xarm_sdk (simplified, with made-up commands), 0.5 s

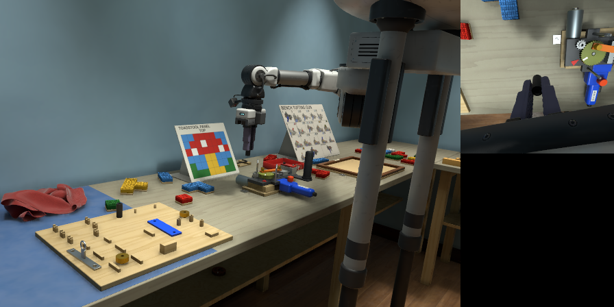R 575 56 175, 0 0 -100, 25 -97 0, 14. Base. Camera -254 925 397, 71 -68 -20, -68 -73 7
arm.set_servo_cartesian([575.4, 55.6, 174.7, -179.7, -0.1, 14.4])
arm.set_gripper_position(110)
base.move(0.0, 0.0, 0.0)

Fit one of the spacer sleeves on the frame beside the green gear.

arm.set_servo_cartesian([563.0, -58.6, 181.7, -179.9, 0.1, 14.3])
arm.set_gripper_position(0)
